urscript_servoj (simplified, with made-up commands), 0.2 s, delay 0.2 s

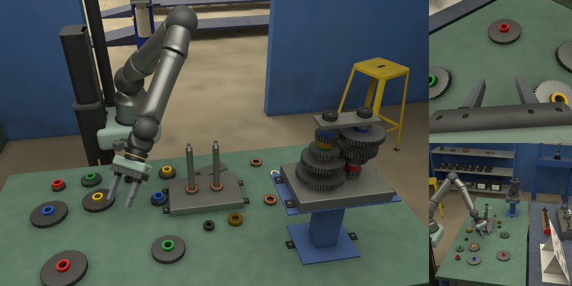R joints 35 44 -56 126 4 -5 50, 9 -529 81, -42 -58 -70, -81 59 0, 56. Torso joints 476. Base. Camera 170 -1362 797, 12 83 -55, 99 -16 -2
servoj([0.6051, 0.7627, -0.9842, 2.1974, 0.0614, -0.0857, 0.8757])
rq_move(126)
set_torso([0.476])
set_base([0.000, 0.000, 0.0000])

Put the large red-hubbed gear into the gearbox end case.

servoj([0.8351, 0.9140, -0.9491, 1.8549, 0.1334, 0.1757, 0.9336])
